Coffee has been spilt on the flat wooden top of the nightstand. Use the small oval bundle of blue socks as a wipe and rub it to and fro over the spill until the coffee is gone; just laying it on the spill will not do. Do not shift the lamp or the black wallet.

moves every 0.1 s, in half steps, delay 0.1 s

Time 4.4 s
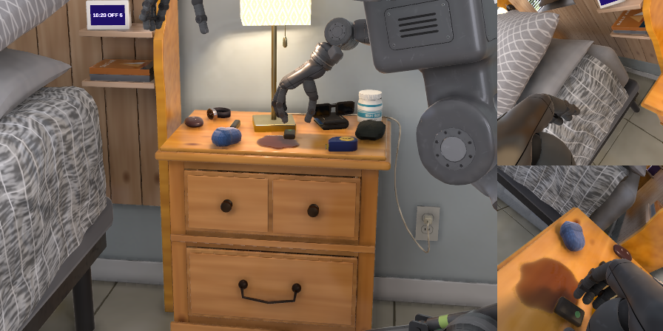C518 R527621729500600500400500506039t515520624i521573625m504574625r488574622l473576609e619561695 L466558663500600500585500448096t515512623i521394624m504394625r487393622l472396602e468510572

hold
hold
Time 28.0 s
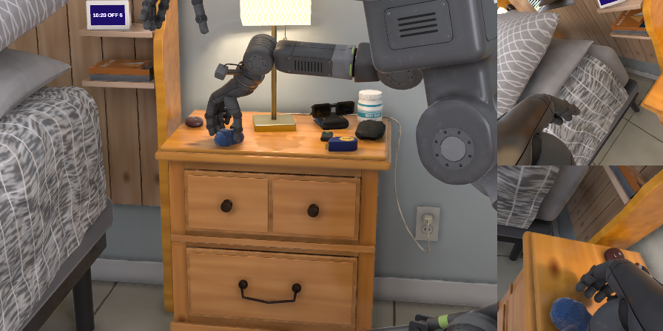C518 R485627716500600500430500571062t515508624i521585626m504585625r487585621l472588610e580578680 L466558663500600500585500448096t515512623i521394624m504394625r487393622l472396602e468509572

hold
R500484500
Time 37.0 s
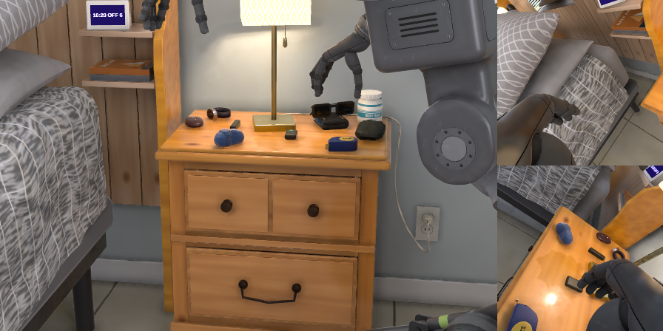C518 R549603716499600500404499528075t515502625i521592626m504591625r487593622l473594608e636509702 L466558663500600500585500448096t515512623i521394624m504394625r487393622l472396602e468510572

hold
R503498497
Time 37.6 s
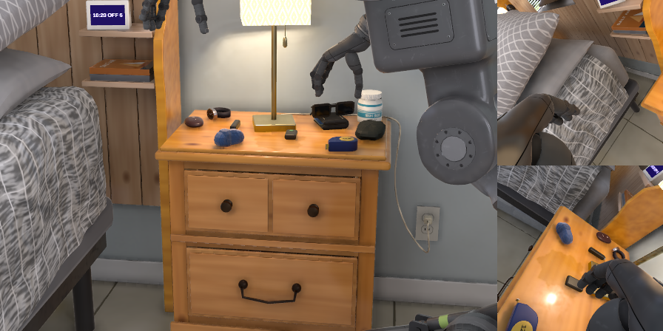C518 R550603716500600500404500528075t515502625i521592626m504591625r487593622l473594608e636508702 L466557663500600500585500448096t515512623i521394624m504394625r487393622l472396602e468510572

hold
hold
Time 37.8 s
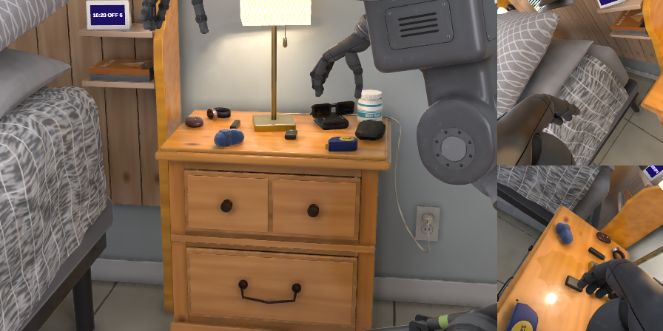C518 R550603716500600500404500528075t515502625i521592626m504591625r487593622l473594608e636508702 L466557663500600500585500448096t515512623i521394624m504394625r487393622l472396602e468510572

hold
hold
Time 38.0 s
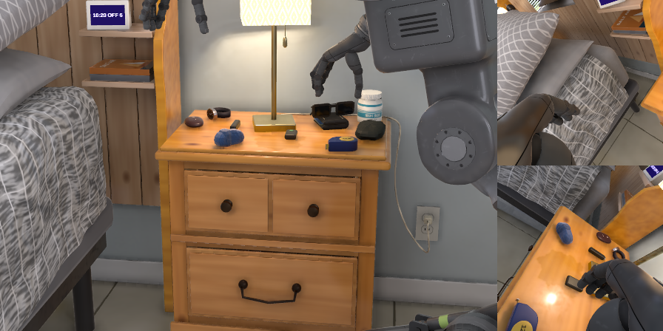C518 R550603716500600500404500528075t515502625i521592626m504591625r487593622l473594608e636508702 L466557663500600500585500448096t515512623i521394624m504394625r487393622l472396602e468510572

hold
hold
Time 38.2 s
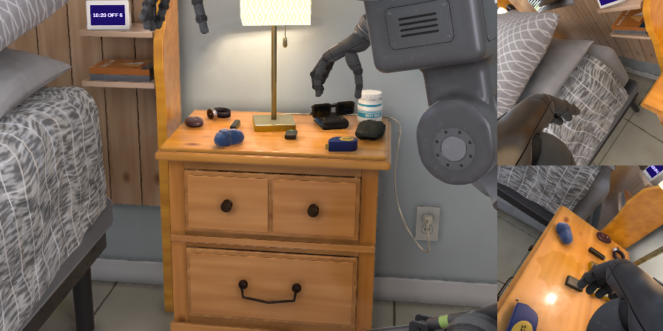C518 R550603716500600500404500528075t515502625i521592626m504591625r487593622l473594608e636508702 L466557663500600500585500448096t515512623i521394624m504394625r487393622l472396602e468510572

hold
hold
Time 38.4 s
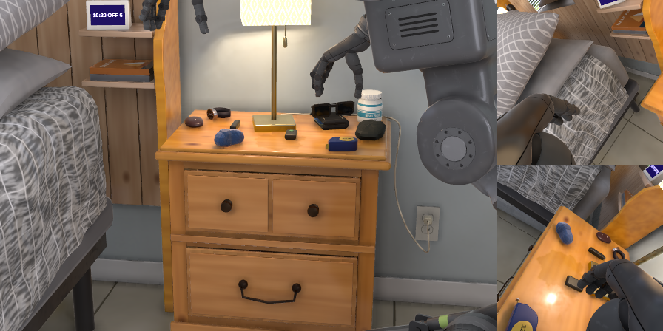C518 R550603716500600500404500528075t515502625i521592626m504591625r487593622l473594608e636508702 L466558663500600500585500448096t515512623i521394624m504394625r487393622l472396602e468510572

hold
hold
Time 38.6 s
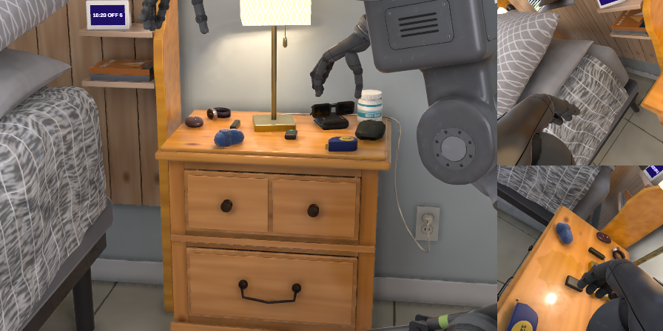C518 R550603716500600500404500528075t515502625i521592626m504591625r487593622l473594608e636508702 L466558663500600500585500448096t515512623i521394624m504394625r487393622l472396602e468510572

hold
hold
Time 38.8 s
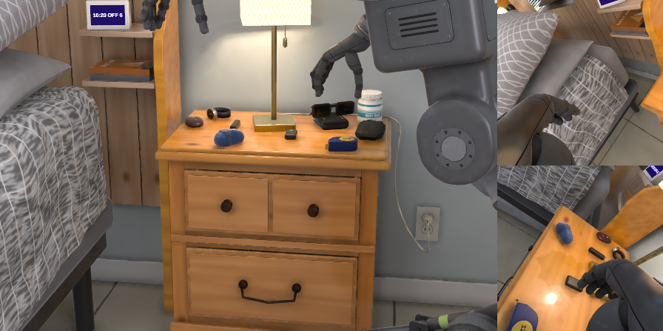C518 R550603716500600500404500528075t515502625i521592626m504591625r487593622l473594608e636508702 L466558663500600500585500448096t515512623i521394624m504394625r487393622l472396602e468510572

done
